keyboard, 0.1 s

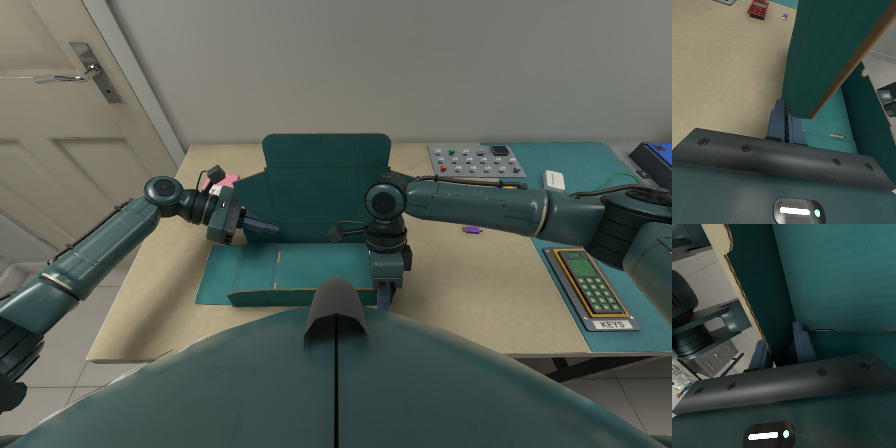R 86 503 212, 3 90 -43, 4 43 90, 26. L -133 476 364, 89 45 0, 1 -1 -100, 2. Base. Head 0 52. Camera 536, 0 79 62, 100 0 0

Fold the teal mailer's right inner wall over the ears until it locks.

R> a2 f2 s1 x2 L> x2
